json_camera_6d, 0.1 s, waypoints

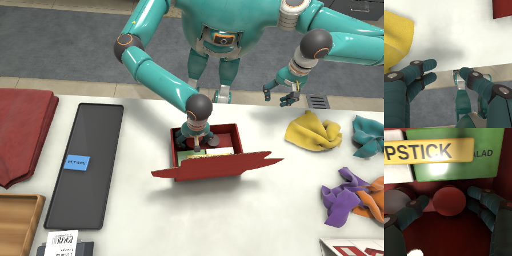R 4 50 776, -6 44 89, -99 6 -10, 57, tips 0 -38 145, 12 37 147, -12 37 147. L 291 -99 746, -8 48 88, -98 -20 2, 34, tips 0 26 145, 12 -25 146, -12 -25 147. Base. Camera 742, 7 -43 -90
{"right": {"position": [0.004, 0.050, 0.776], "rotation": [0.101, 0.895, -0.435, -0.993, 0.064, -0.099], "gripper": 0.057, "thumb": [0.000, -0.038, 0.145], "index": [0.012, 0.037, 0.147], "middle": [-0.012, 0.037, 0.147]}, "left": {"position": [0.291, -0.099, 0.746], "rotation": [-0.187, 0.855, -0.483, -0.979, -0.205, 0.017], "gripper": 0.034, "thumb": [0.000, 0.026, 0.145], "index": [0.012, -0.025, 0.146], "middle": [-0.012, -0.025, 0.147]}, "base": [0.000, 0.000, 0.000]}

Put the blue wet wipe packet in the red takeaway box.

{"right": {"position": [0.005, 0.048, 0.773], "rotation": [0.099, 0.894, -0.438, -0.993, 0.062, -0.096], "gripper": 0.058, "thumb": [0.000, -0.038, 0.145], "index": [0.012, 0.037, 0.147], "middle": [-0.012, 0.038, 0.147]}, "left": {"position": [0.292, -0.099, 0.745], "rotation": [-0.182, 0.848, -0.497, -0.980, -0.199, 0.019], "gripper": 0.034, "thumb": [0.000, 0.026, 0.145], "index": [0.012, -0.025, 0.146], "middle": [-0.012, -0.025, 0.147]}, "base": [0.001, 0.000, 0.000]}
